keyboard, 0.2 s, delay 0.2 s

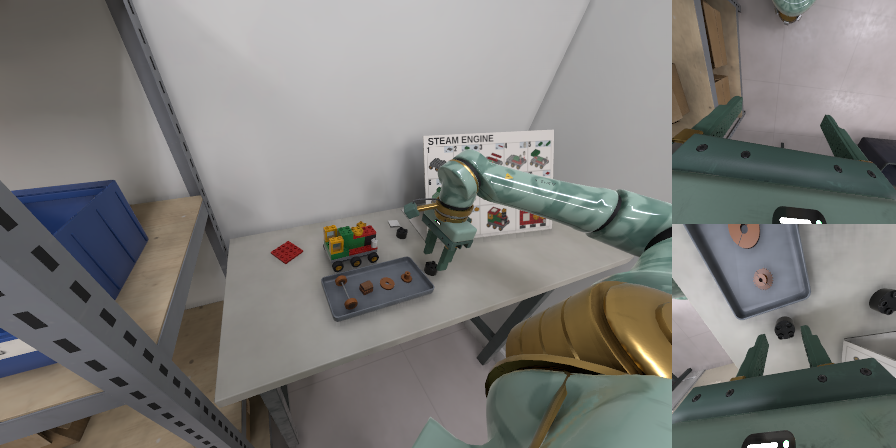R 238 380 388, 0 100 -1, -22 1 98, 46. L -402 278 -334, 1 100 0, 20 0 -98, 110. Base. Head -42 36. Camera 430, 0 59 81, 100 0 0

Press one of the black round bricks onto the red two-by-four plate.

-
